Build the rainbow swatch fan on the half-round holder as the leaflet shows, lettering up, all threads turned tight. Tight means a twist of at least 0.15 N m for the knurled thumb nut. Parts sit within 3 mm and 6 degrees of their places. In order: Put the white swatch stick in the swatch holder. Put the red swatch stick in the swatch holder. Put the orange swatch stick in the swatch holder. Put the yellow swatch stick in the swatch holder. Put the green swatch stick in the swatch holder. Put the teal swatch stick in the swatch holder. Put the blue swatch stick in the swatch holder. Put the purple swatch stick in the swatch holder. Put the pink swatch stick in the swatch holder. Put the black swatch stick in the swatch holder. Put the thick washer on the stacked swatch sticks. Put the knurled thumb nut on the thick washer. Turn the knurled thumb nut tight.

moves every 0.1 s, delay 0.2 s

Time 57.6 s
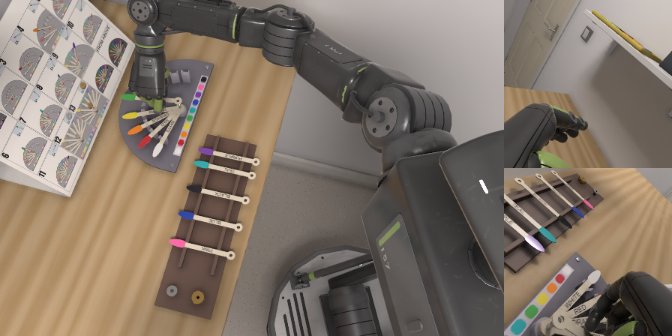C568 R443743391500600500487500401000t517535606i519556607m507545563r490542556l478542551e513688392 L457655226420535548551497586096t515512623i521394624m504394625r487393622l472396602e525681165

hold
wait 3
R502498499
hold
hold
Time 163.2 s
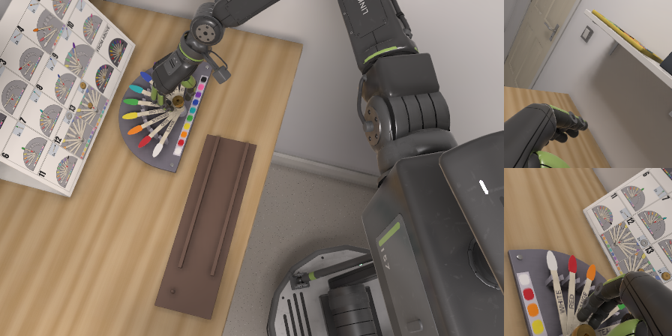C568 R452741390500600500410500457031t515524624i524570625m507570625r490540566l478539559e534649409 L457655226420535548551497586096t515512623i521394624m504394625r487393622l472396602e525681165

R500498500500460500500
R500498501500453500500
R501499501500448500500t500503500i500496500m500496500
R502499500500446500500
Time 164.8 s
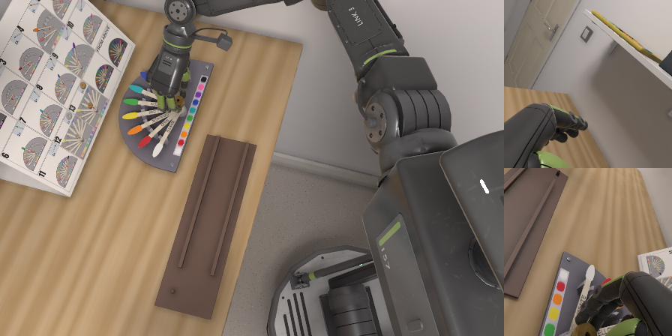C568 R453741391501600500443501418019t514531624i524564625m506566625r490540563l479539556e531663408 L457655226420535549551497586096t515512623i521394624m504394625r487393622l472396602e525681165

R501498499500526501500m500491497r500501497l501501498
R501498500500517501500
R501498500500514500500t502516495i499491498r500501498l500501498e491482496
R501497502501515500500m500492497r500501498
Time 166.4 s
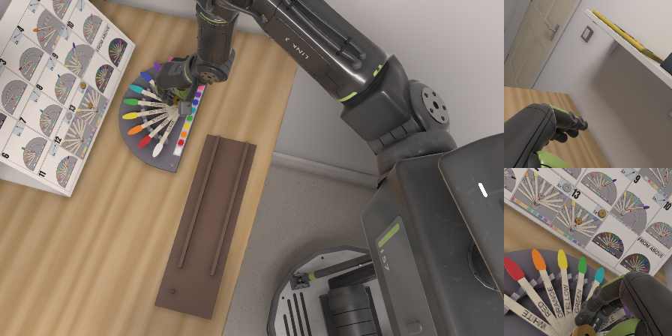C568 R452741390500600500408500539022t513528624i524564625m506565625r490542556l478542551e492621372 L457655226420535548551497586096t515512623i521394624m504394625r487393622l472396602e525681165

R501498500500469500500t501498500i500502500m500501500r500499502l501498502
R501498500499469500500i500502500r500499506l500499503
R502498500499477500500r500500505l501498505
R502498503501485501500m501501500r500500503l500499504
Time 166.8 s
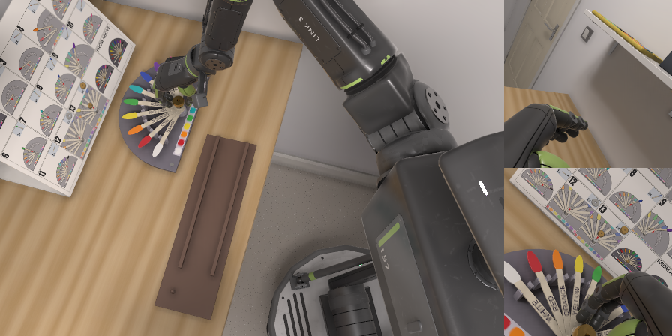C568 R452741390500600500400500508029t514525624i524568625m506569625r490541557l478542552e503623386 L457655226420535549551497586096t515512623i521394624m504394625r487393622l472396602e525681165

R501498502501488501500r500500502e550539534
R501499500501488500500i499500500r500500502l500500502
R501500496500487500500r500500502
R500499496499487500500r500500502l500500502
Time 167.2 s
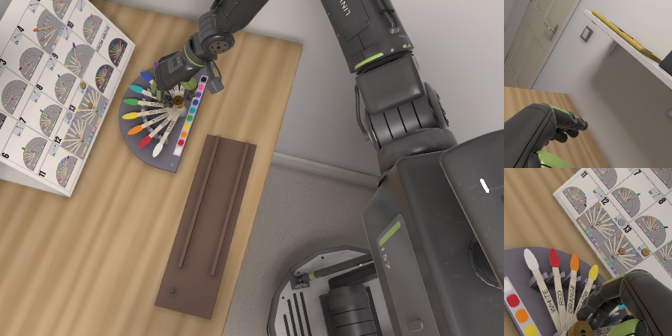C568 R452741392500600501402500481031t515524624i524570625m506570625r490541562l478540556e525635404 L457655226420535549551497586096t515512623i521394624m504394625r487393622l472396602e525681165

R500498497499488500500r500500502
R500498499500488500500r500500502
R501498500500487500500
R501498500500478500500l501499501
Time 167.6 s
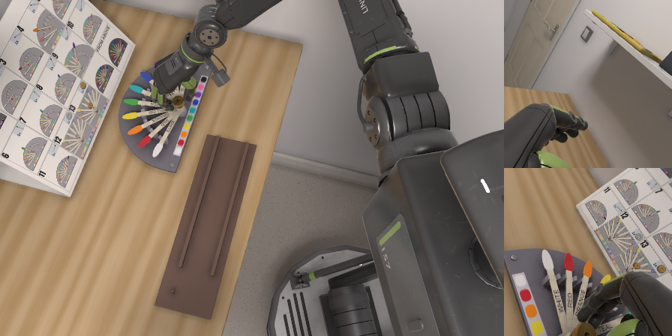C568 R453741391500600500407500464031t515524624i523570625m507570625r490541564l478540558e534648409 L457655226420535549551497586096t515512623i521394624m504394625r487393622l472396602e525681165

R501498500500467500500
R501499500500461500500
R501499500500455500500
R501499500500450500500t500504500i500495500m500495500
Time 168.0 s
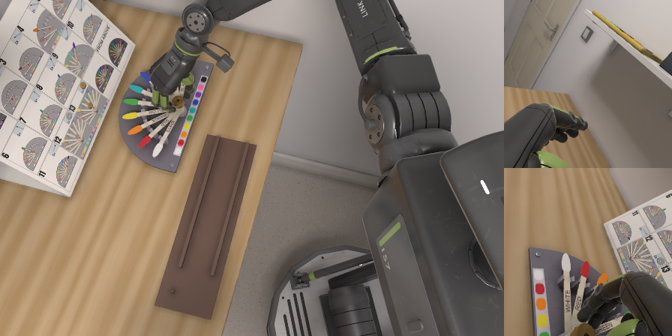C568 R452741391501600500420500440031t515524624i523570625m507570625r490541566l479539559e533656409 L457655226420535548551497586096t515512623i521394624m504394625r487393622l472396602e525681165

R501499500500447500500
R501499500500449499500i500495500
R501498500500463499500t500503500i500499500m499500500
R502498500501481499500t500501500i500499500m499500500
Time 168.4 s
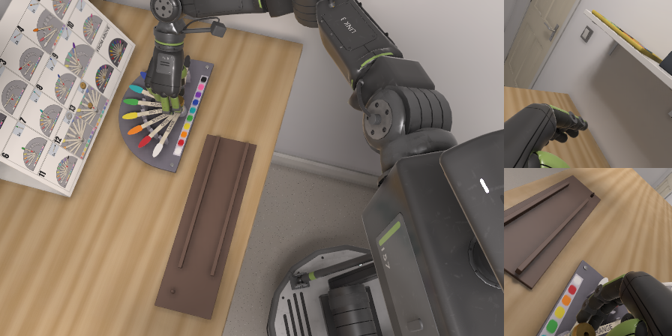C568 R452741391499600500488499401025t515527624i523567626m507567625r490541566l479539560e523675403 L457655226420535548551497586096t515512623i521394624m504394625r487393622l472396602e525681165

R503498501502498499500t501506499i500496499m500497499r500500499l500500499
R503498500501512500500t501510497i499493498m500494498r500500497l500500497
R502499500501530500500t501508498i499495498m500495498l501500497e526488517
R502499500501546500500t501509497i499494498m500495498r500500497
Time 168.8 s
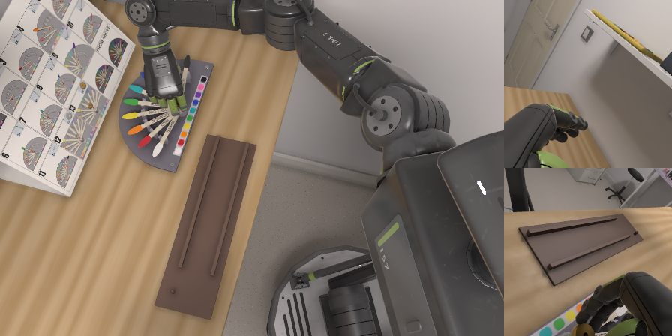C568 R452741391500600499522499403023t515528624i524566626m506566625r490541566l479539560e514680397 L456655226420535548551497586096t515512623i521394624m504394625r487393622l472396602e525681165

R502498499500553500500t502510497i499494498m500494498r500500497l501501497
R502498499500553501500t502513496i499492498m500492497
R501498499500549501500t503515496i499491498m500491497r500500497
R501498499501545500500t503517495i499490498m500490497r500500497l500500498
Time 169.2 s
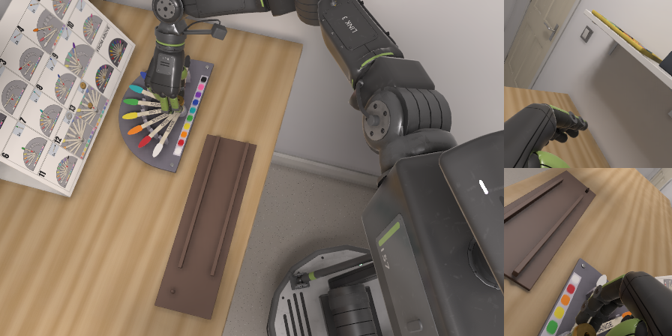C568 R452741391501600500463500407020t514530623i524565625m506565625r490540562l479539556e528670406 L457655226420535549551497586096t515512623i521394624m504394625r487393622l472396602e525681165

R501498499501539500500l500500498
R501498499500529501500i498491497r500501497l500500498
R501498499500520501500t503516495i498492497m499492496l500501498
R501498500500516501500t503514496i498493498m499493497e490479495
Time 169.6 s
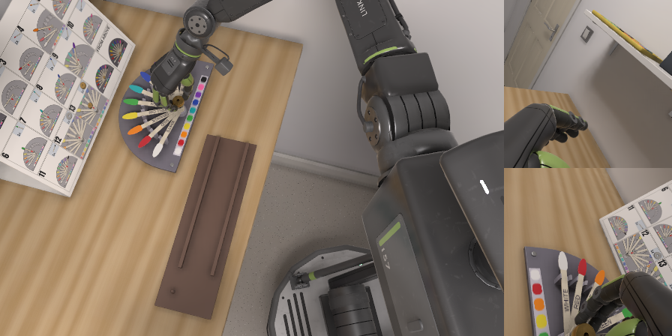C568 R452741391501600501414501449019t514530624i524564625m507564625r490540559l479540553e534651409 L457655226420535548551497586096t515512623i521394624m504394625r487393622l472396602e525681165

R502498501501516501500r499501499
R502497500500516500500l500501499
R501498498500515500500i498490497r499502499
R500498497500517500500t500512496i499491497
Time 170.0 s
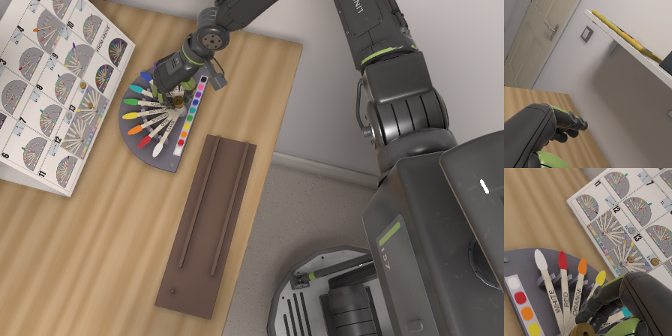C568 R452741391500600500403500475019t516531624i524565626m506564625r490541557l479541551e528640406 L457655226420535548551497586096t515512623i521394624m504394625r487393622l472396602e525681165

R500498498500524500500e444473452
R501499499500532500500i499493498m500494498
R501499499501534500500t502510498i499495499m500496499
R501498499501526500500t501503500i499499500m500499500
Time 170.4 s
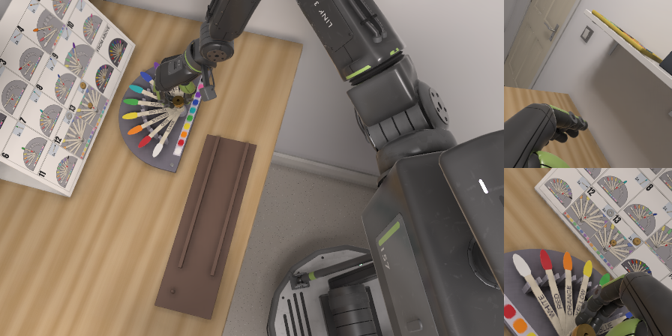C568 R452741390500600499400500503019t514530624i524563625m506564625r490543556l478542551e506624389 L457655226420535548551497586096t515512623i521394624m504394625r487393622l472396602e525681165

R501498500501515500500t501499500i500502500m500501500
R501499500501507500500t501497500i500504500m500503500
Rt501497500i500504500m500504500
Rm500503500
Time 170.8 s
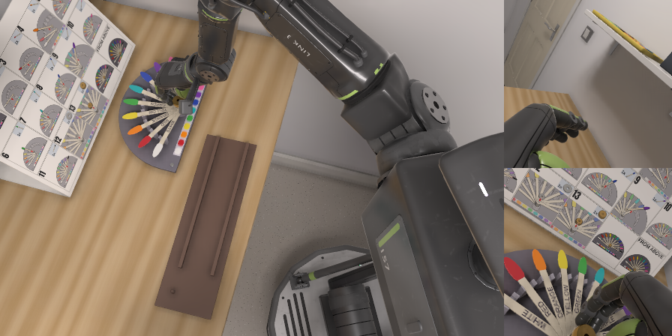C568 R452741390499600500408500540021t513529624i524564625m506565625r490543556l478542551e492621373 L457655226420535548551497586096t515512623i521394624m504394625r487393622l472396602e525681165

Rt500498500i500502500r500498502l500499502
R501498499500498500500m500501500r500499504l500499503
R501498499500494500500t501498500i500501500r500498507l501498506
R501498500500487500500i500501500l500500504
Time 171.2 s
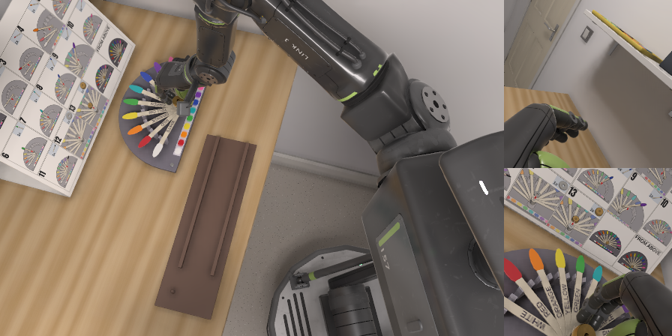C568 R452741390500600500409499542028t514526624i524568625m506568625r490543556l478541551e491622371 L457655226420535548551497586096t515512623i521394624m504394625r487393622l472396602e525681165

R502498500499478500500r500500504l500500502
R502498500499471500500r500500502l500500502
R502498500499469500500m501501500r500500502
R502499500500474500500
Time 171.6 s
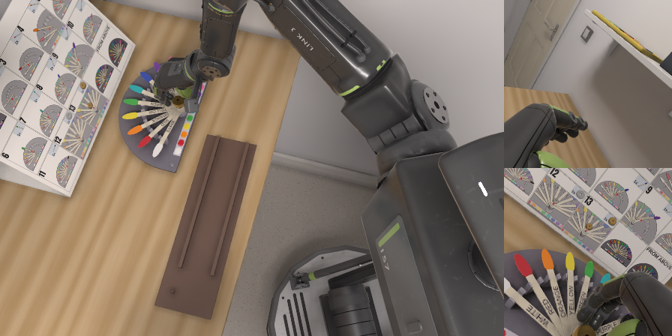C568 R452741390500600500403500523030t515524624i524569625m506569625r490541563l478540556e497622379 L457655226420535549551497586096t515512623i521394624m504394625r487393622l472396602e525681165

R502498502500482500500r500500502l501500501
R501498502500487500500l501500501
R501499501501489501500
R501500498500488500500l500499501
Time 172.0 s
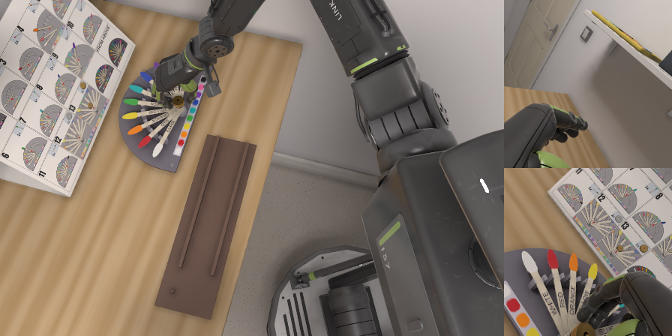C568 R452741391500600500401500488031t515524624i524570625m507570625r490541565l478540558e519631400 L457655226420535549551497586096t515512623i521394624m504394625r487393622l472396602e525681165

R500499496500487500500
R500498496499487500500
R500498499500488500500
R500498499500488501500
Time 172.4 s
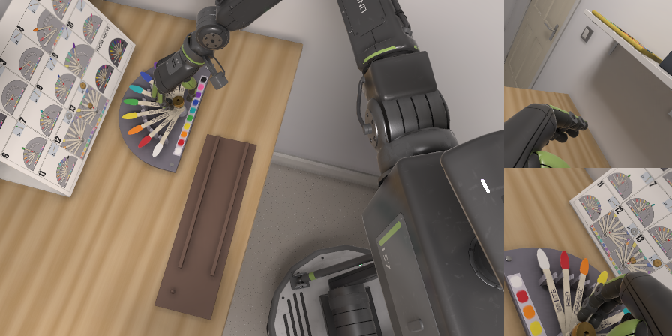C568 R453741391500600500405500468031t515524624i524570625m507570625r490541566l478539559e533646408 L457655226420535549551497586096t515512623i521394624m504394625r487393622l472396602e525681165

R502499500500480500500
R501498501500468500500
R501498500500460500500
R501498500500454500500
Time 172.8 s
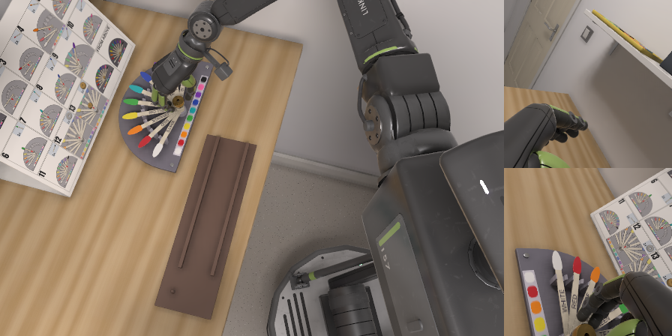C568 R452741391501600500415501447031t515524624i524570625m507570625r490541566l478539559e534652409 L457655226420535548551497586096t515512623i521394624m504394625r487393622l472396602e525681165

R501499500500450500500t500504500i500495500m500495500
R501500501500448500500
R501499500500448499500i500495500
R501498499500461499500t500503500i500499500m499500500
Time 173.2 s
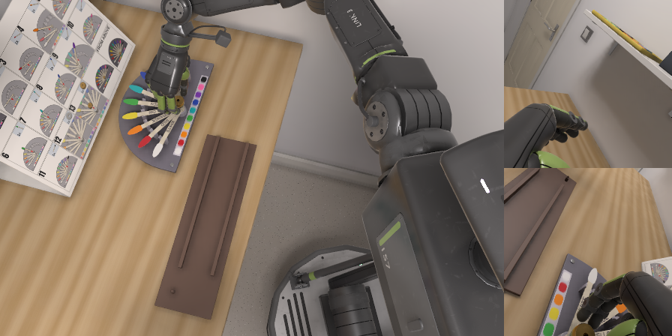C568 R452741391499600500466500406030t515525624i524569625m507569625r490541566l478539559e527670406 L457655226420535548551497586096t515512623i521394624m504394625r487393622l472396602e525681165

R502498500501479499500t500503500
R503498501502496499500t500502499i499498499m500498499
R502498500501510500500t500507498i499494498m500495498r500500498l501501498
R502499500501529500500t501507498r500500497
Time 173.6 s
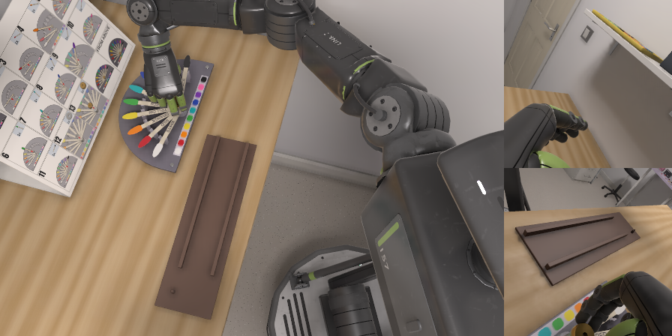C568 R452741391500600499522499402023t515528624i524566626m506566625r490541566l478539559e514680397 L456655226420535548551497586096t515512623i521394624m504394625r487393622l472396602e525681165

R502499500501545500500t501509498i499494499m500494499l501501497
R502498500500552500500t502511497m500494498r500500497
R502498499500553501500t502513496i499492498m500492497r500500497l500500498
R501498498500549501500t503515495i499491497m499491496l500500498
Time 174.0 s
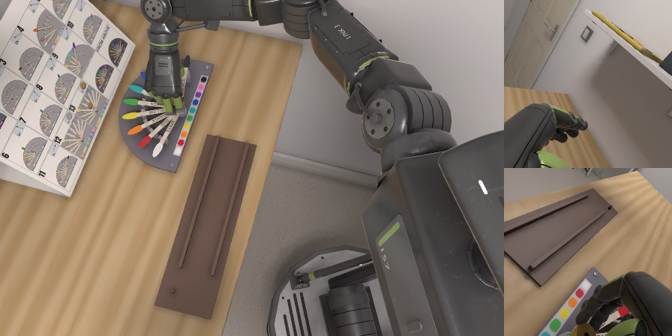C568 R452741391500600500484500401020t514530623i524564625m506565625r490541564l479540557e524676403 L457655226420535549551497586096t515512623i521394624m504394625r487393622l472396602e525681165

R501498498500544500500t503517495i499490497m499490497r500500497l500500498
R501498499501539500500l500501498e504465501
R501498499501528501500t503518494i498490497r500501497l500501498
R501498499500518501500r500501497l500501498
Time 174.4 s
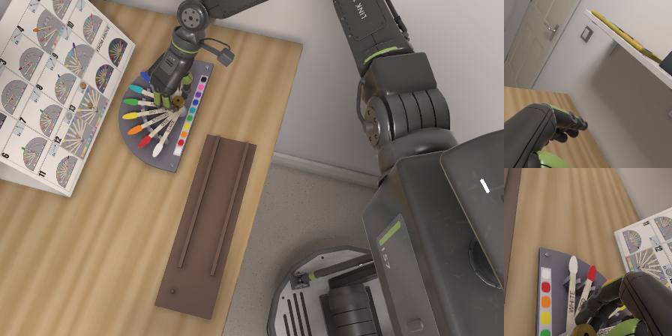C568 R452741391501600500428500431019t514530623i524564625m506564625r490541561l479540555e533654409 L457655226420535549551497586096t515512623i521394624m504394625r487393622l472396602e525681165

R501498499500512501500t503517495i498491498l500501498
R501498500500511500500t503516495i498492498m500492497r500501498e494486497
R501498501501511500500
R501498501501512500500t502514496m500493497r500501499
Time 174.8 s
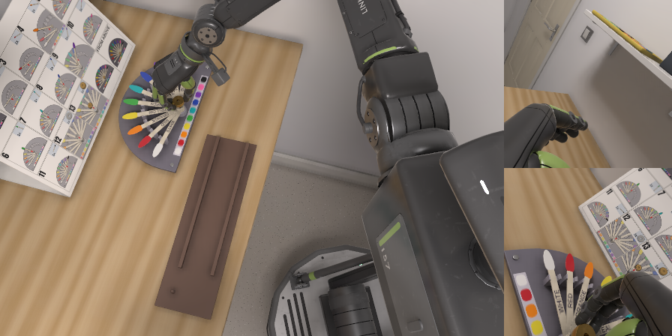C568 R452741391500600500407500464019t515530624i524563625m506564625r490541557l478541552e533647409 L457655226420535548551497586096t515512623i521394624m504394625r487393622l472396602e525681165

R502497502500512500500t500513497i499492498m500494498r500501499
R502498500500511500500t500512497e450458467
R501499498500510500500t499511497e445463460
R501499497500513500500t499509497i499493498m500495498
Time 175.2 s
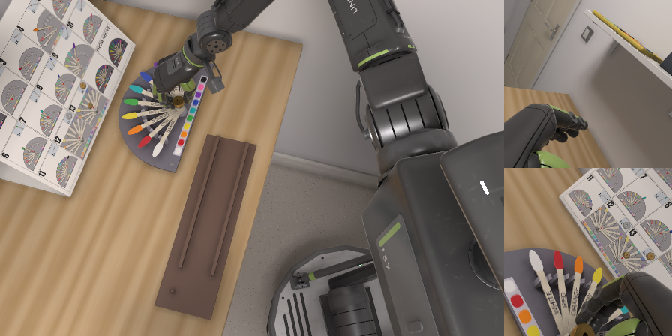C568 R452741391500600500402500481019t517530624i524565626m506564625r490543556l478542551e524636404 L457655226420535548551497586096t515512623i521394624m504394625r487393622l472396602e525681165

R501499498500521500500t500509497i499495498
R501499500501527500500t502508498m500496498
R501499500501530500500i499497499
R501499500501526500500t501504499i500498500m500498499
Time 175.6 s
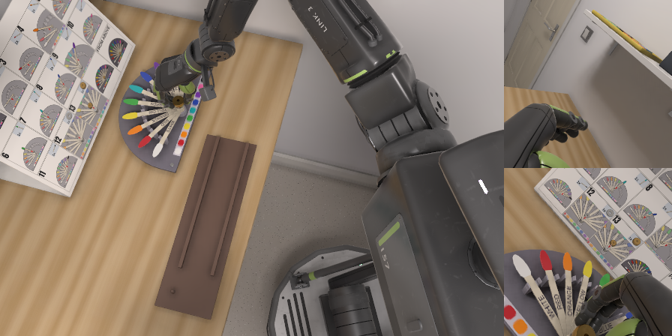C568 R452741390500600499400500503019t513529624i524563625m506564625r490543556l478542551e503623386 L457655226420535548551497586096t515512623i521394624m504394625r487393622l472396602e525681165

R501499500501518500500t499500500i500500501m500500501
R502499500501507500500t500498500i500502500m500502500
R502499500500495499500t500496500i500505500m500504500
R502499500500483499500t501496500m500504500e519501527
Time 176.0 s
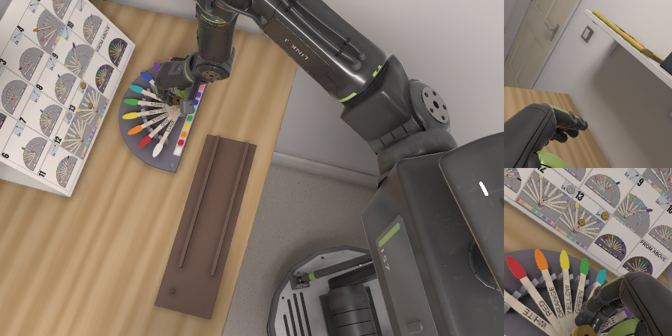C568 R452741390499600500407500538021t513528624i524563626m506564625r490543556l478542551e491622371 L457655226420535548551497586096t515512623i521394624m504394625r487393622l472396602e525681165

R501498500500474500500t500498500m500503500e535504545
R501498500499469501500t501499500i500502500m500502500r500499504l501498502
R502498500499470501500l501498503
R502498501500478500500t501499500r500498507l501498506
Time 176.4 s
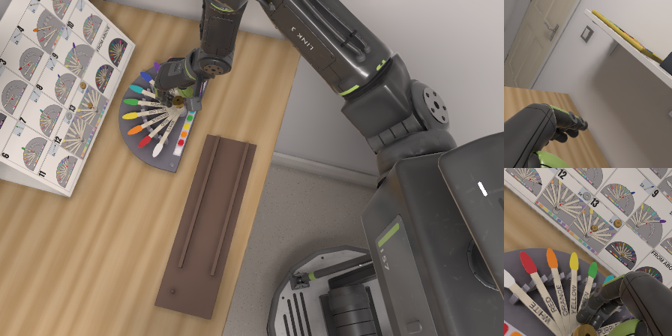C568 R452741390501600500402500517029t513524624i524568626m506569625r490543556l478542551e498622380 L457655226420535549551497586096t515512623i521394624m504394625r487393622l472396602e525681165

R501497503501486500500
R501498502501489500500m501500500r500500503l500499503e550539533
R501499499500488500500r500500502l500500502
R501500496499487500500r500500502l500500502
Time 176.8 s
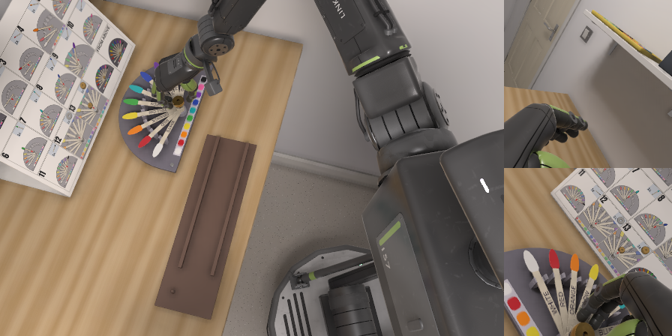C568 R452741391500600500401500483031t514524624i524569626m506570625r490541562l479539556e520632401 L457655226420535549551497586096t515512623i521394624m504394625r487393622l472396602e525681165

R500499496499487500500
R500498498500488501500r500500502
R500498499500488501500r500499501
R500498500500486500500
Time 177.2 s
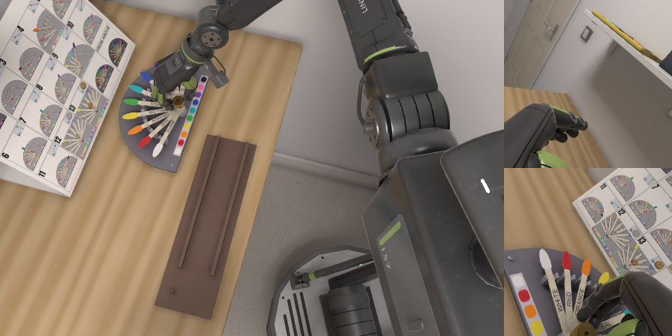C568 R453741391501600500406501466031t514524624i524570626m507570625r490541565l479539559e534647409 L457655226420535549551497586096t515512623i521394624m504394625r487393622l472396602e525681165

R501498500500476500500
R502499500500466500500
R501498500500459500500
R500499500500453500500
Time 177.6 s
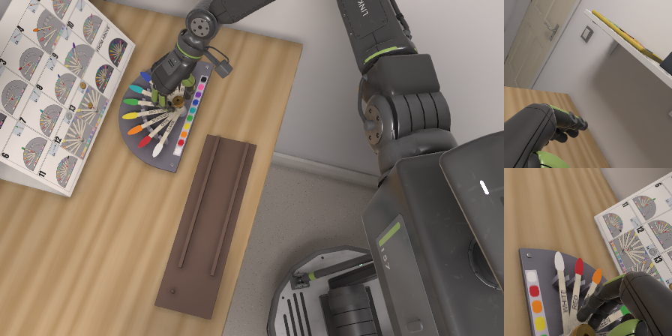C568 R452741391501600500418500443031t514524624i524570626m507570625r490540566l479539559e534653409 L457655226420535548551497586096t515512623i521394624m504394625r487393622l472396602e525681165

R501499501500449500500t501504501i500494500m500495500
R502500501500447500500
R501499500500451499500t501504500i500494500m500495500
R501498500501467499500t500501500i499498500m500499500
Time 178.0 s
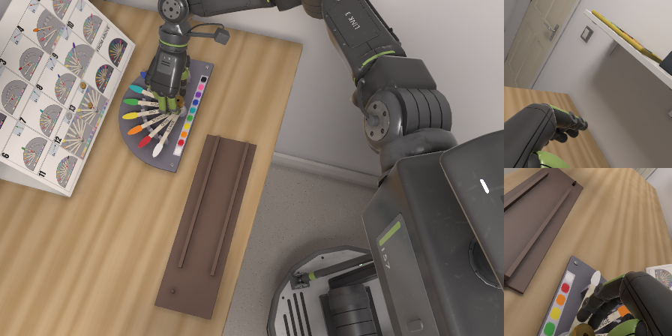C568 R452741391500600500463500407031t514524624i524569626m507570625r490540566l479539559e526672405 L457655226420535548551497586096t515512623i521394624m504394625r487393622l472396602e525681165

R502498500501485499500t501506499i499496499m500498499r500500499
R503499501501500499500t501513496i499493497m499495497r500500497l500500498
R503499501501515500500m499495498l501500497
R502499500502534500500t501511497r500500497e531484520
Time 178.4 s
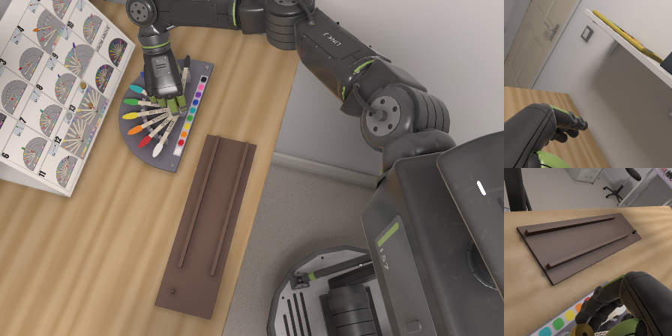C568 R452741390500600499522499402023t515528625i524565626m507565625r490540566l479539559e513680397 L456655226420535548551497586096t515512623i521394624m504394625r487393622l472396602e525681165

R502498500501548500500t503513496i499492498m500494498r500500497l501501497
R502498499500553500500t503516495i498490497m500492497r500500497
R502498499500553501500t503518494i498489497m500491496r500500497l500500498
R502498498500548501500r500500497l500500498
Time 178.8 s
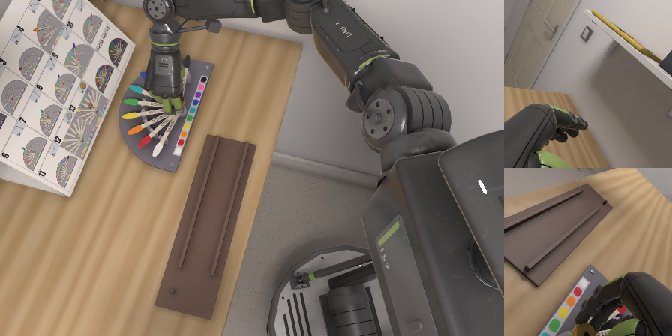C568 R452741391500600500479500402019t514530624i524564625m506565625r490540562l479539556e525673404 L457655226420535549551497586096t515512623i521394624m504394625r487393622l472396602e525681165

R502498499501544500500i498489497m500490497l500500498
R501498499501538500500t504518494r500501498l500501498
R501498499500527501500m500491497
R501498499500519501500t503517495l500501499
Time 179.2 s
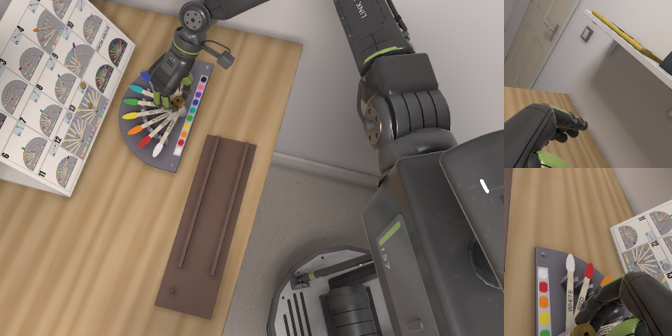C568 R452741391501600500420501440019t514531623i524564625m506564624r490540559l479540553e533653409 L457655226420535548551497586096t515512623i521394624m504394625r487393622l472396602e525681165

R501497500500516500500t503516495i498490497m499492497r499501499l500501499e488476494
R502497500500516500500t502510497i499493498m500495498
R502497499500515501500l500501499
R501498497500514500500t501511497i498491498m500495498r500501499
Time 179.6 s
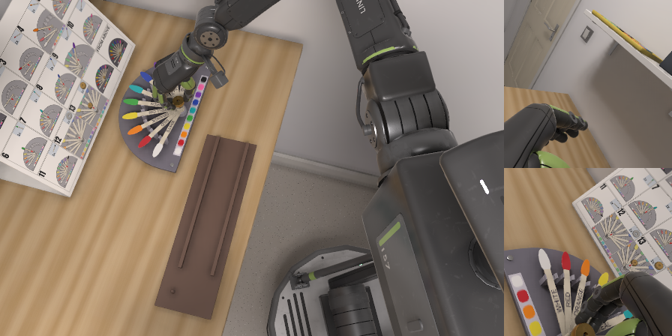C568 R452741391500600500404500470019t515530624i524564625m506564625r490541557l478541552e531644408 L457655226420535548551497586096t515512623i521394624m504394625r487393622l472396602e525681165

R501498497500518500500t501512497m500494498e446465459
R501498498500528500500r500502499
R501498499501535500500
R501498499502533500500t502507498i499496499m500497499r500501500
